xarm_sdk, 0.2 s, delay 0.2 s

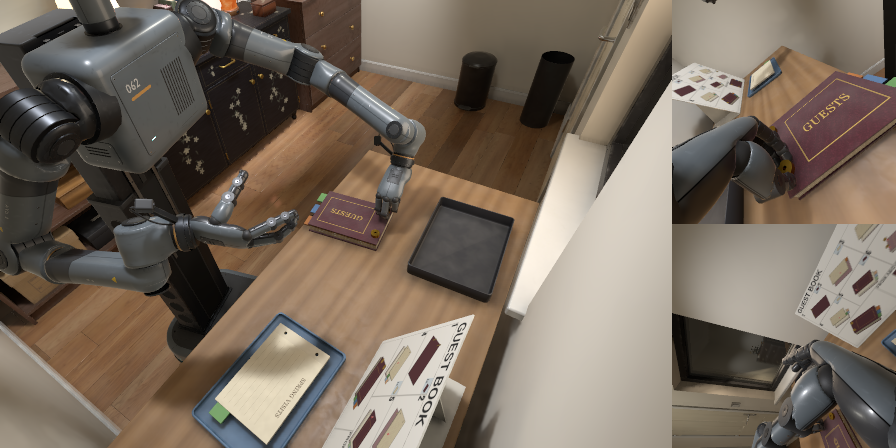R 430 -170 364, 41 89 21, 87 -31 -38, 96, tips 17 -13 122, 29 106 123, 6 107 125, -18 107 121. L 590 167 46, 1 2 -100, 16 99 2, 14, tips 16 -32 123, 25 -64 125, 6 -62 124, -13 -40 61. Camera 712 -590 812, -24 64 -73, 95 29 -5
right.set_servo_cartesian([429.8, -170.3, 363.9, -61.0, -64.5, -51.2])
right.set_gripper_position(850)
right.move_thumb(16.8, -12.7, 121.9)
right.move_index(29.1, 106.0, 123.5)
right.move_middle(5.6, 107.0, 124.6)
right.move_ring(-18.0, 106.8, 121.1)
left.set_servo_cartesian([589.6, 166.5, 46.0, 178.7, 0.1, 170.6])
left.set_gripper_position(127)
left.move_thumb(16.4, -32.0, 123.2)
left.move_index(25.0, -63.7, 125.0)
left.move_middle(5.6, -61.8, 124.3)
left.move_ring(-13.2, -40.2, 61.2)

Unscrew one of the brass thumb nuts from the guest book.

right.set_servo_cartesian([429.4, -170.8, 363.8, -61.0, -64.5, -51.2])
left.set_servo_cartesian([585.7, 165.4, 48.2, 179.2, -0.7, 214.3])
left.set_gripper_position(0)
left.move_thumb(20.1, -59.7, 111.7)
left.move_index(24.0, -45.8, 119.0)
left.move_middle(5.6, -47.9, 118.3)
left.move_ring(-13.3, -41.4, 57.5)
